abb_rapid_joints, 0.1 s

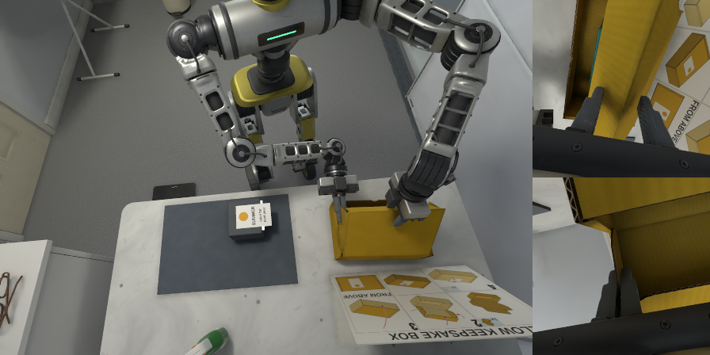R joints 48 -3 -96 73 -27 -94 103, 516 39 144, 95 -24 -20, 24 97 -2, 2. L joints 92 30 -103 77 90 -70 -57, 560 158 206, 16 -5 -99, 96 -23 16, 43. Torso joints 447. Base. Camera 656 -167 910, -40 4 -91, 29 95 -8
T_ROB_R: MoveAbsJ [48.4,-3.3,-95.6,72.9,-27.1,-94.2,103.1], vmax, fine, tool0;
T_ROB_R: g_MoveTo 2.4;
T_ROB_L: MoveAbsJ [92.2,30.4,-103.4,76.7,90.0,-70.5,-56.7], vmax, fine, tool0;
T_ROB_L: g_MoveTo 43.1;
Set_torso [447.2];
Set_base [0.0,0.0,0.0];

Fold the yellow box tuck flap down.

T_ROB_R: MoveAbsJ [48.4,-2.7,-95.7,74.6,-26.9,-93.5,103.2], vmax, fine, tool0;
T_ROB_R: g_MoveTo 23.8;
T_ROB_L: MoveAbsJ [91.6,30.2,-103.8,76.5,88.9,-69.0,-56.2], vmax, fine, tool0;
T_ROB_L: g_MoveTo 41.3;
